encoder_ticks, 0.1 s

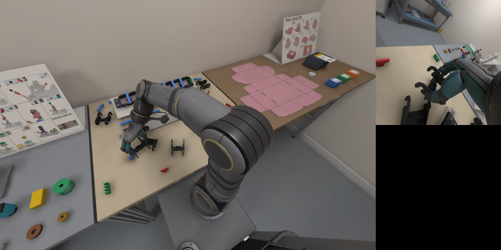R joints -15 -4 -2 116 40 77 -108, 316 177 927, -2 3 -100, -34 94 4, 51, tips 13 7 104, 18 70 105, 3 71 105. Torso joints 409. Base. Head -27 52. Camera 6 124 1375, 55 -29 -78, -46 -89 0
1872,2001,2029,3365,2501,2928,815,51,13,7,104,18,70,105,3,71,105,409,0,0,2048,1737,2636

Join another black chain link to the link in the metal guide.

1904,1953,2011,3410,2532,2813,954,36,13,22,103,18,60,104,3,66,104,409,0,0,2048,1737,2636
